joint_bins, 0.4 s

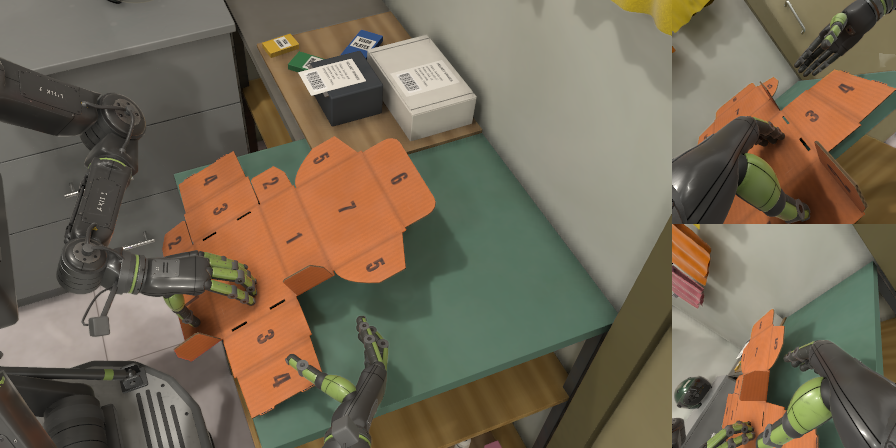R joints 13 39 -4 76 121 -71 3, 469 -252 862, -20 97 -10, 98 20 -8, 96, tips 15 -11 123, 21 104 125, 4 104 125, -13 105 122, -28 103 103. L joints 47 11 -104 117 -22 -96 93, 346 -83 777, 44 -14 -89, -87 20 -46, 92, tips 15 5 124, 21 -100 125, 4 -104 126, -13 -107 122, -28 -105 102. Torso joints 370. Base. Camera 306 -730 1728, 22 60 -77, 93 -36 -1

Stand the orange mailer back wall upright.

149 148 85 145 100 147 234 254 128 128 128 128 128 128 128 128 128 128 128 128 128 128 128 128 128 128 128 128 128 128 240 128 137 127 128 124 127 128 126 128 128 128 128 128 128 128 128 128 128 128
